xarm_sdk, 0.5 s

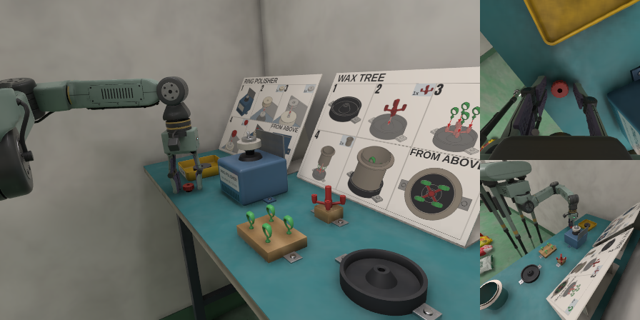R 614 149 22, 0 -1 -100, 76 -66 0, 48. Camera 267 -550 305, 58 76 -29, 77 -62 -10
arm.set_servo_cartesian([613.9, 149.2, 21.8, 179.9, 0.4, 49.0])
arm.set_gripper_position(342)

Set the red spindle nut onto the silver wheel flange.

arm.set_servo_cartesian([614.0, 149.0, 21.3, 179.9, 0.4, 49.0])
arm.set_gripper_position(50)
